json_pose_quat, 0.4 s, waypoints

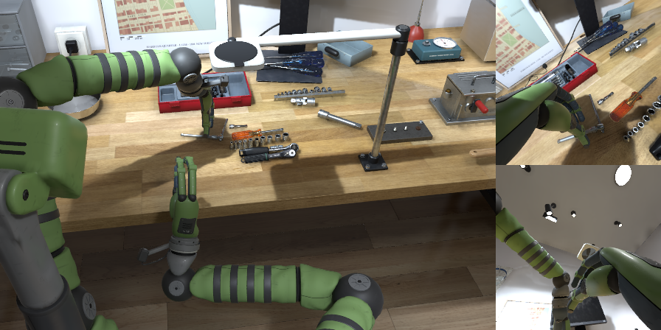R 422 254 904, 68 67 30, 2 -43 90, 24, tips 15 21 147, 23 61 144, 6 61 144. L 634 361 838, -4 -12 -99, -81 -58 11, 28, tips 14 -21 147, 23 -64 144, 6 -64 144. Camera -140 -351 1628, 60 45 -66, 60 -80 0
{"right": {"position": [0.422, 0.254, 0.904], "rotation": [0.184, 0.314, 0.499, 0.787], "gripper": 0.024, "thumb": [0.015, 0.021, 0.147], "index": [0.023, 0.061, 0.144], "middle": [0.006, 0.061, 0.144]}, "left": {"position": [0.634, 0.361, 0.838], "rotation": [0.064, 0.888, -0.456, 0.008], "gripper": 0.028, "thumb": [0.014, -0.021, 0.147], "index": [0.023, -0.064, 0.144], "middle": [0.006, -0.064, 0.144]}}

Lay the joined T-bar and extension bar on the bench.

{"left": {"position": [0.624, 0.371, 0.895], "gripper": 0.026, "thumb": [0.015, -0.020, 0.147], "index": [0.023, -0.062, 0.144], "middle": [0.006, -0.063, 0.144]}}
